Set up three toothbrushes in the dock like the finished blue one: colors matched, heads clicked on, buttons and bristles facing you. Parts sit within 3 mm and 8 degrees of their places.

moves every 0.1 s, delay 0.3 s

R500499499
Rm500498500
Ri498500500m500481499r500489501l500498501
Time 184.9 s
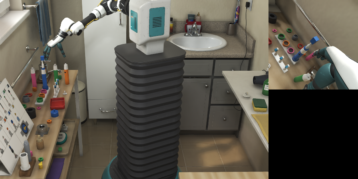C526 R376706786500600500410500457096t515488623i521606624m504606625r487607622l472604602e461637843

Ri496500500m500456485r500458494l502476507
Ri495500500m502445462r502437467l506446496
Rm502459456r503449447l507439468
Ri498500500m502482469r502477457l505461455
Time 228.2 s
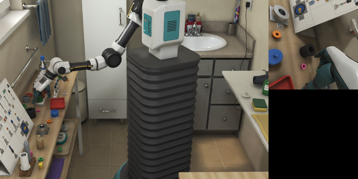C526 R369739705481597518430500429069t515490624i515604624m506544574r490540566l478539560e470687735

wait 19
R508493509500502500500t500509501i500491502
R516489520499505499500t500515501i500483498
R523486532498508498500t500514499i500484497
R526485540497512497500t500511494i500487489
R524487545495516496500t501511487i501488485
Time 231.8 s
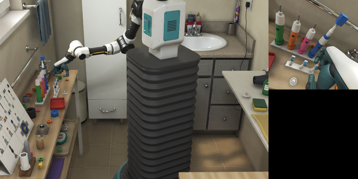C526 R386733771494597477403499524017t517523606i517567606m506544573r490541565l479539559e492682802

R504514548495527503500
R504523543501523499500
R503529537505519495500
R502530527507515492500
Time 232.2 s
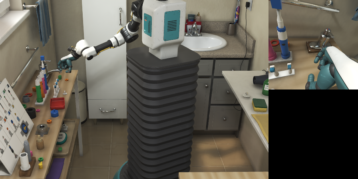C526 R387736794475592469421500562020t517522607i517571607m506544574r490540566l479539560e496674812

R501525517507509492500
R500514507505504494500
hold
hold
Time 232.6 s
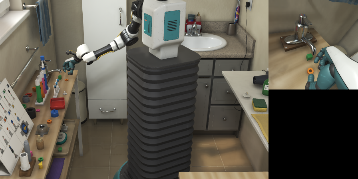C526 R388747808475595480438500579020t517522607i517571607m506544574r490540566l479539560e494680806

hold
hold
hold
R500499498
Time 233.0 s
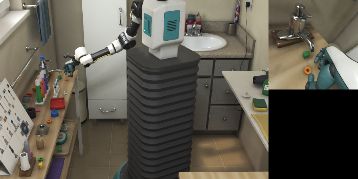C526 R388751811479597485441500581020t517522607i517571607m506544574r490540566l479539560e492682802

hold
R500498498
hold
hold
hold
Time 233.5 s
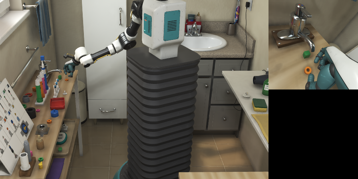C526 R388751810479597485441500581020t517522607i517571607m506544574r490540566l479539560e492683801

R498508499500501500500
R496518498
R496521496
R496517496
R498509497
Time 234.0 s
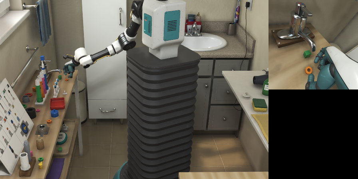C526 R387755810479597485442500581020t517522607i517571607m506544574r490540566l479539560e490685798

hold
R501500500
hold
Rt500505500i500495500
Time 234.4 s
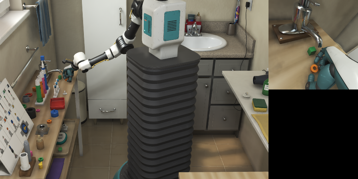C526 R386759809479597485442500581020t517522606i517571607m506544574r490540566l479539560e488687793

hold
hold
Ri501495500
hold
Rt500502501i501495501
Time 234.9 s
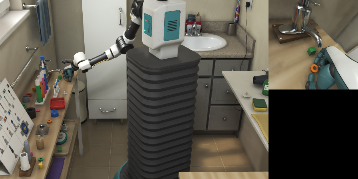C526 R386759809479597485442500581015t517525606i517567607m506544574r490540566l479539560e488687793

Rt500503501i500495501
Rt500504500i500495500
Rt500501499i500499498
Rt500503498i501497497m500500498r500500498l500500498
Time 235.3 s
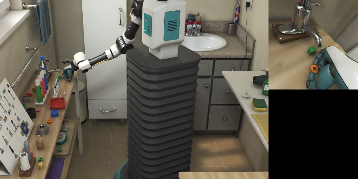C526 R386759809479597485442500581011t517527606i518563608m506544574r490540566l479539560e488687793

R502499499500501500500t500505498i501495497m500500497r500500497l501500497
R504490495500504500500m500500497r500500497
R507480488500507500500i501493498m500500497r500500497l501501497
R509473476500508500500t500501499i501495498m500500497r500500497
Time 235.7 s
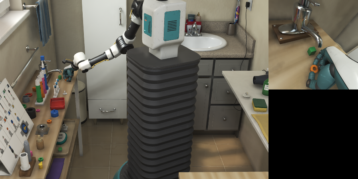C526 R386759809479597485442500581009t518529606i518562607m506544573r490540565l479539559e488687793

R509470466500505500500t500502499i501494498m500500497r500500497l500500498
R504469460500493500500i501494497m500500497r500500497l500500498
R498469459500480500500t499503498i501493496m500500497l500500498
R494469459500474500500t499504497m500500497r500501497l500501498
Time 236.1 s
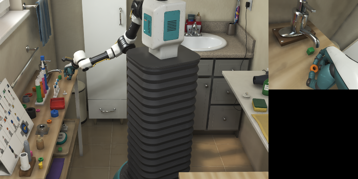C526 R388753804477597487449500586009t518529606i518563608m506544569r490540562l479540555e491687795

R493469459500473500500i501492496m500500497l500501498
R493468459500472500500t499503498i501493497
R493468459500472500500m500501498r499501499l500501499
R493469459500472500500t499504498l500501499
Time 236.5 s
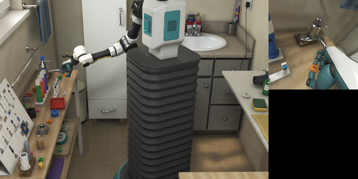C526 R388740787481597482431499573009t518530606i518563608m506544566r490540559l479540553e494687796

R493468459500472500500i501492496r499501499
R491468458500473500500r500501499
R488470459500473500500
R481475462500474499500t499503498i501493497r500501499
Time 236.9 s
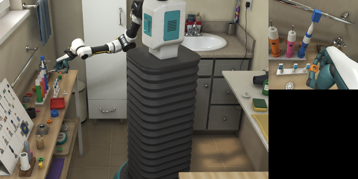C526 R386727769489597477408499539009t518530606i518563608m506545563r490541557l478541551e491685798

R472479466500476499500
R462485472500480500500t499504498i501492496
R457492479500484500500i502492496
R462497486500489501500
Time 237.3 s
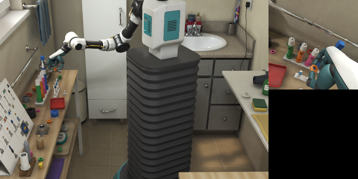C526 R379714750501597475400500496009t518530606i518563608m506545563r490542556l478542551e475684787

R471499492500494501500
R486500497
R497498500500499501500
Rt500503498i501493496
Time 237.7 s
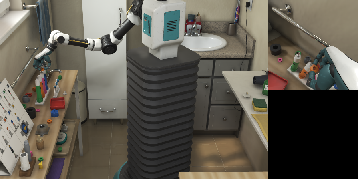C526 R362712742507597475403500475009t517530606i518563609m506545563r490543556l478542551e459679772

Rt500501499i500495498
Rt500500499m500500502r500500502l501500501
R501499499m500500503l501499502
Rr500499503
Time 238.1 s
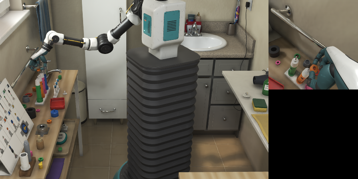C526 R360712742507597475404500473009t517530606i518563608m506545563r490543556l478542551e458678771

R502499500m500499502l500499502
hold
R502498500
hold
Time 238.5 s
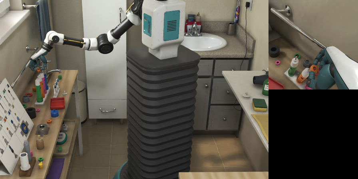C526 R360712742506597475404499473010t517529606i518562608m506545566r490542558l479541553e459678771

hold
R502498495501500500500
R503499491
R502499491
R501500496
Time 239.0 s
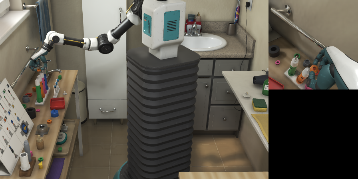C526 R360712742506597475404500473009t517529606i518562608m506544566r490542559l478540554e459678771

R501501499
R502503500
R502505500
R502507500
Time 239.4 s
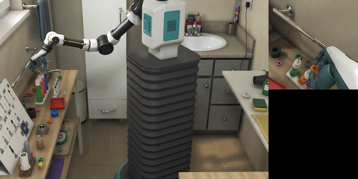C526 R360713739507597476404500473009t517529606i518562608m506544566r490542559l478540554e459679769

R502509499
R501509499
R501508499
R501507500
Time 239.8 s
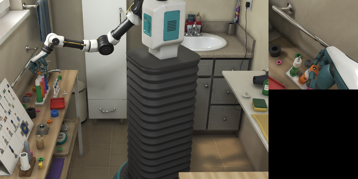C526 R360716740507597476404500473009t517529606i518562608m506544566r490542559l478540554e459680768

hold
R502500500
hold
hold
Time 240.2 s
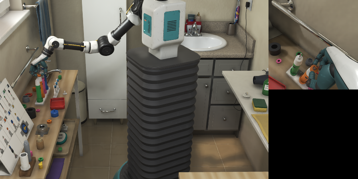C526 R360720739507597476404500473009t517529606i518562608m506544566r490542559l478540554e460680768

Ri501497498
Rt500501500i500499500
Rt500499500i500501500
Rt499496500i499503500
Rt499494500i499505500
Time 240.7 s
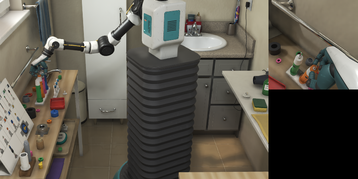C526 R360720739506597476404500473009t517529606i518562608m506544566r490542559l478540554e460680768

Rt499494500i499508500m500500504r500500502l500499502
R501497499t500498500i499505500m500500506l501498503
Rm500500506l501498503
R501495500r500500502l501499503
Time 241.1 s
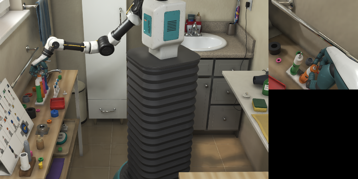C526 R360721740507597476404500473014t517525606i517565608m506544566r490542559l478540554e460680768

R501487502t500501500m500500502
R502477504500502500500r500500502
R511475504500509500500m500500501r500500502l500501501
R523479501500518500500r500500502
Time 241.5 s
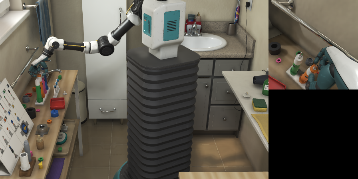C526 R360720740507597476404500473019t517523606i517570608m506544573r490541562l479538557e460680768

R534488497500525500500l500501501
R539495493500528500500r500499501l500500501
R540499492500529500500r500499501
R538499493500529500500
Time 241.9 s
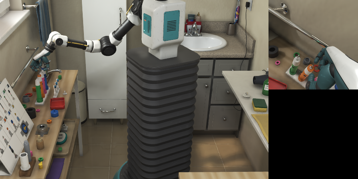C526 R366711741502597475400500491018t517524606i517570608m506544574r490541564l479539559e468685772

R532499494500525500500
R524499495500519500500
R514500497500510499500
R505500498500503499500
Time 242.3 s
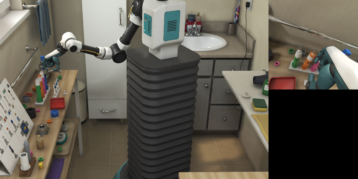C526 R382710738491597476406499533018t517524606i517570608m506544574r490540565l478539560e482695764

hold
hold
R501498499
B503504504
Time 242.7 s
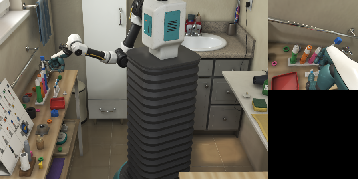C526 R386711738488597477411500545018t517524606i517570608m506544574r490540566l478539560e485696760

B509512511
B516521518
B522529524
B527537531
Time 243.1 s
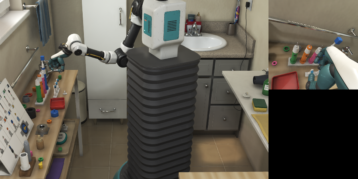C526 R386711737488597477411500545018t517524606i517570608m506544574r490540566l478539560e485696759

B532543537
B535548541
B538553545
B538554546
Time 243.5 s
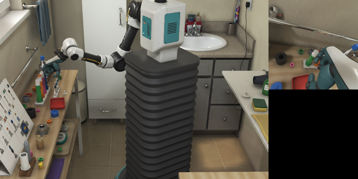C526 R382711706490597476407500537018t517524606i517570608m506544574r490540566l478539560e477696733

B539555547
B539554546
B537552544
B534548541
